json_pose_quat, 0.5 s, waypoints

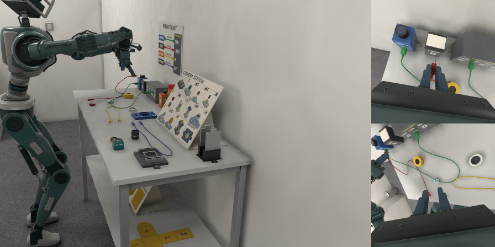R 505 -141 236, 0 43 -90, 1 -90 -43, 24. L 645 147 132, 51 -1 -86, 0 -100 1, 12. Base. Camera 68 -2061 572, 38 87 -32, 92 -39 4
{"right": {"position": [0.505, -0.141, 0.236], "rotation": [0.220, -0.975, -0.004, -0.003], "gripper": 0.024}, "left": {"position": [0.645, 0.147, 0.132], "rotation": [0.004, 0.965, 0.000, 0.264], "gripper": 0.012}, "base": [0.000, 0.000, 0.000]}

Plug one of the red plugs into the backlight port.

{"left": {"position": [0.657, 0.148, 0.084], "rotation": [0.001, 0.964, 0.003, 0.266], "gripper": 0.000}}
